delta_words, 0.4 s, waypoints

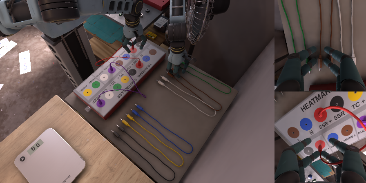R -43 663 621, -2 100 -1, -94 -2 -34, 44, tips 19 -30 131, 19 30 131, -19 8 126, -19 -8 126. L 166 730 515, 14 98 -16, -72 -1 -69, 18, tips 19 17 131, 19 -17 131, -19 -17 131, -19 17 131. Base. Camera 751, -3 87 49, 100 4 0

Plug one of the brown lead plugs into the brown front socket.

R down 1 tipaway 0 close 1t500500500i500500500m500483490r500517490 L left 3 down 5 away 4 tipaway 0 close 1t500500500i500500500m500500500r500499500 B500500500
